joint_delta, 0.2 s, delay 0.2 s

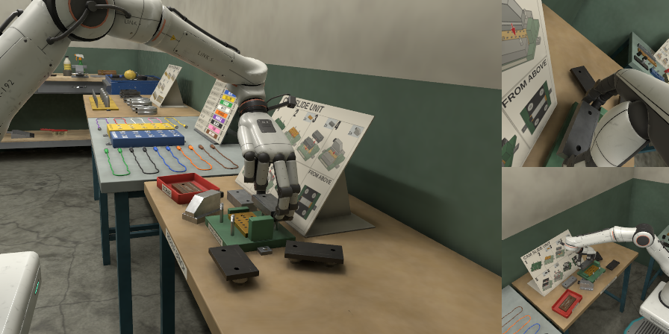R joints -28 37 74 -66 105 89, 654 172 72, 0 1 -100, 5 -100 -1, 101, tips 21 6 177, 33 128 178, 9 129 178, -15 61 79, -31 59 72. Torso joints 457. Base. Camera 316 -655 389, 32 91 -26, 95 -32 4

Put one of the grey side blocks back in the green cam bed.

R501514509511472525485t503549494i498473499m499475496r500500500l501500500 B500500500
